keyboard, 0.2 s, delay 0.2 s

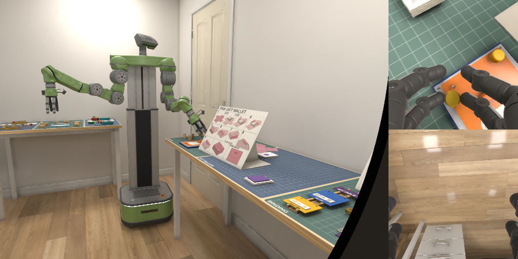R -952 164 1610, 0 100 0, 38 0 -92, 126, tips 18 -74 147, 18 74 147, -18 74 147, -18 -74 147. L 69 310 1631, 56 82 -10, -18 0 -98, 16, tips 18 16 147, 18 -16 147, -18 -17 147, -18 16 147. Base. Camera 376, 0 17 99, 100 -1 0

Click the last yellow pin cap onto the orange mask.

L> d7 f1 s2 middle 0 1 0 ring 0 -1 -1
